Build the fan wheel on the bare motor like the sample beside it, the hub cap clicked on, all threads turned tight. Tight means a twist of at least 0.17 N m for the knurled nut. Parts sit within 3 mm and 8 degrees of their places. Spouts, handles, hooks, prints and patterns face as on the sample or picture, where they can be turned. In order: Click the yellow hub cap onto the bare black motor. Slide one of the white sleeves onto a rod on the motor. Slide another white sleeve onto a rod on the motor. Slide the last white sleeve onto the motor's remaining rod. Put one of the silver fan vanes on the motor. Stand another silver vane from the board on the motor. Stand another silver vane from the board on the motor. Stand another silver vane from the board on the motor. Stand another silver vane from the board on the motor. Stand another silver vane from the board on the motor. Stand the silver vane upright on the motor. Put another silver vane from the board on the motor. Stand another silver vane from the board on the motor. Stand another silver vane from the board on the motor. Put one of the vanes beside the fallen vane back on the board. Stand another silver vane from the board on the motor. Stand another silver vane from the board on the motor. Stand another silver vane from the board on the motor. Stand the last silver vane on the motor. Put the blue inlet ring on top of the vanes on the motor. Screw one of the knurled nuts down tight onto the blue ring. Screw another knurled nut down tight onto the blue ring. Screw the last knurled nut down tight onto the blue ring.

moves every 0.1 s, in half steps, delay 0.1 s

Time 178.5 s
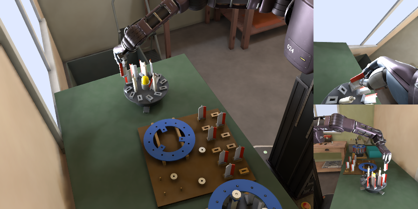C547 R449700485498600502430497571001t513533605i520547605m506546606r491535550l482534545e525640498

R504552496
R504522496
hold
Ri500498500r500501499
hold
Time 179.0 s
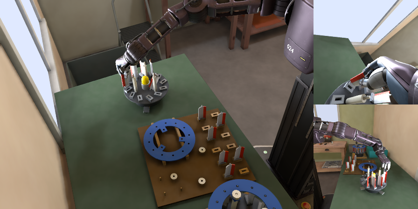C547 R449710485498600503430496571001t513533605i520547605m506546606r491535550l482534545e525644496

hold
hold
hold
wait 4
R506500500497496500500i499496498
R506506500497490500500
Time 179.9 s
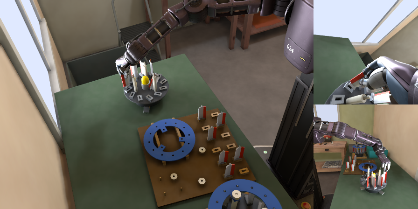C547 R449710485498600503430496571001t513533605i521547606m506546606r491535549l482534545e525644497

R504510502497488500500
R504514499497490500500
R503516500
R503516500
R503510497
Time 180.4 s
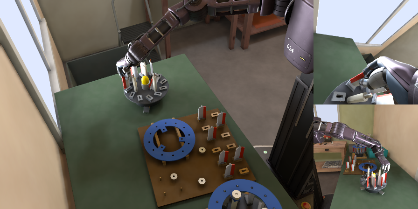C547 R449714485498600500425498566001t513533605i520547605m506546606r491535549l482534545e525646499

hold
hold
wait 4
R503498500t500504499i500499500m500498499
Rt501500500i500499500m500499500
R503496500t500498500i500502500m500502500
